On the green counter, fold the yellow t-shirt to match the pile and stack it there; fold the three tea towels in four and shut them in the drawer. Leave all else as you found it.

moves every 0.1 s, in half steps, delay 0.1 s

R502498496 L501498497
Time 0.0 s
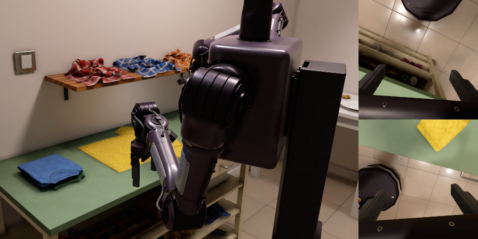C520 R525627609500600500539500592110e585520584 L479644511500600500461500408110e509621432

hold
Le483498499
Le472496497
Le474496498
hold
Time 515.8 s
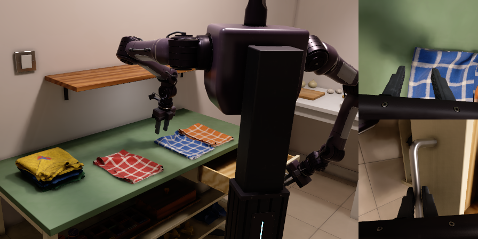C520 R626704617452576544444435551012e678579593 L485662662488598517568495573044e457556597

R530500476
R529500479
R527500480
R526500481
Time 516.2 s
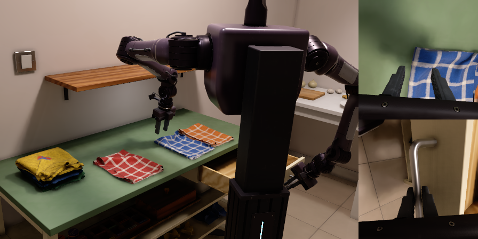C520 R631704613452576544444435551012e679578591 L485662662488598517568495573044e457556597

R526500481e508494487
R524500482e508494487
R521500484
R517500489
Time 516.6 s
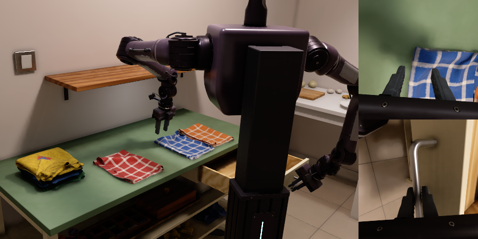C520 R635704609452576543444435551012e681578589 L485662662488598517568495573044e457556597

R515500490
hold
hold
hold
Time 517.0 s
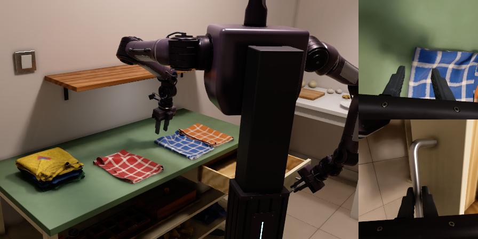C520 R636704608452576543444435551012e681578588 L485662662488598517568495573044e457556597

R504500499499502498518
R504500499499502498520
R503500501
hold
R499498498
hold
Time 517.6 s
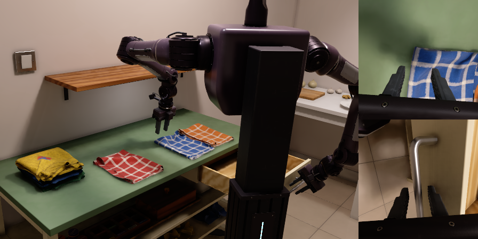C520 R637704608452576544444436552032e681578588 L486662662488598517568495573044e457556597

hold
hold
R502496496
R506490491
R515482483
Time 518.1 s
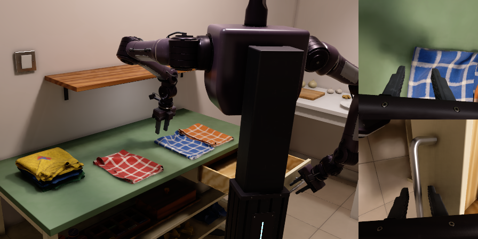C520 R637703608452576543444436552032e681577588 L485662662488598517568495573044e457556597

R521474477
R522466476
R520460480
R513458487496504498500
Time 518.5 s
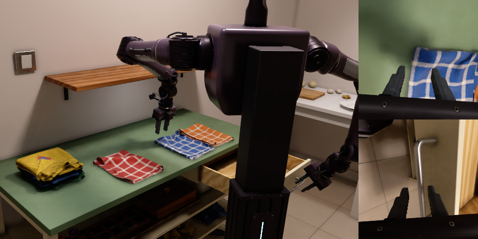C520 R642697603453577543444436552032e684572586 L485662662488598517568495573044e457556597

R504458495492510498500
R497452502484516498500
R492446505480520499503
R486440507479522497500
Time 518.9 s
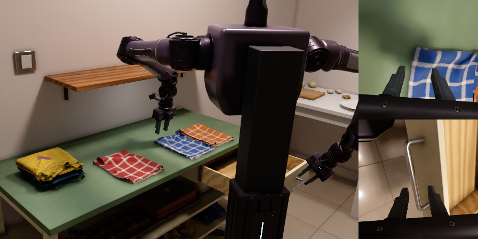C520 R643687603458581541448442563032e688560583 L485662662488598517568495573044e457556597

R479436509479522497500
R476440511479522497500
R477446513479522497500
R476458514480522499500
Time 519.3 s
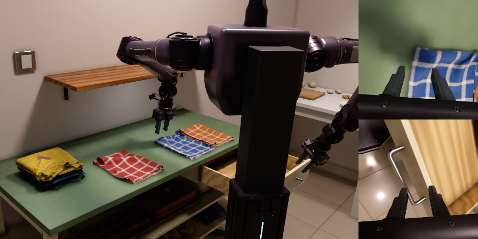C520 R638674605466588533460454579035e690545576 L485662662488598517568495573044e457556597

R474468512480524499503
R469478515482528498500
R463482517483532497500
R457484519486534497500
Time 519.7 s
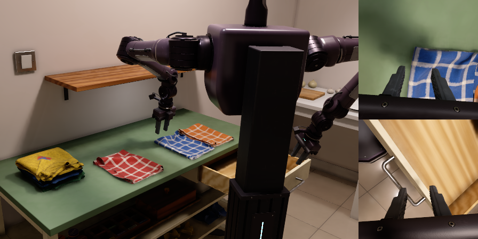C520 R632668609474593526476467592038e691540574 L485662662488598517568495573044e457556597

R453486519486534497500
R447488518484534498500
R443490519484534498503
R444490517486534497500
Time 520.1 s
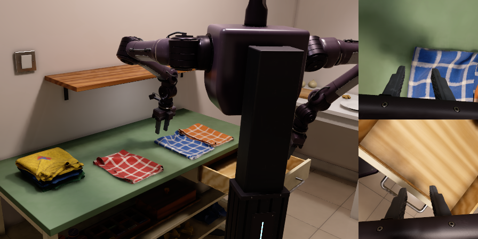C520 R622665614481596521501478598038e690546578 L485662662488598517568495573044e457556597

R447490518486534497505
R452492515486534497500
R459494510483534497500
R468494506483534497500e469536561
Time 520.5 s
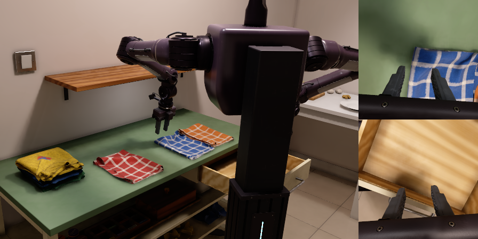C520 R611663618488598515526488596043e686558590 L485662662488598517568495573044e457556597

R478496503486532497500
R488498500491524497500
R496500498493514497500
R499500496497506499500
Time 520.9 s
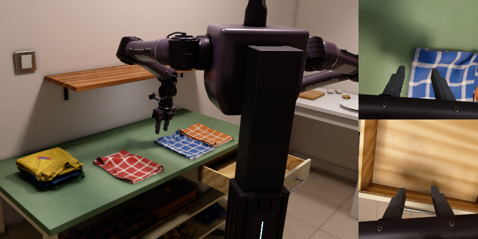C520 R606663619492599508545496589043e680564600 L485662662488598517568495573044e457556597

R501500497498502501500
R501498497
R499498498
hold
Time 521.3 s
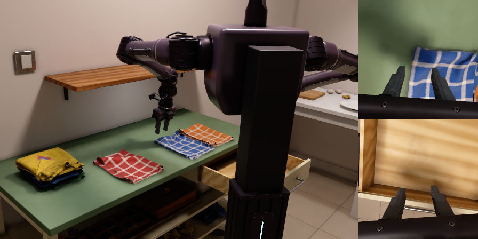C520 R607663619492599507546498589043e680564601 L485662662488598517568495573044e457556597

R490500499502504499500
R478498500502508499500
R461498502500508500500
R444496506499508498500
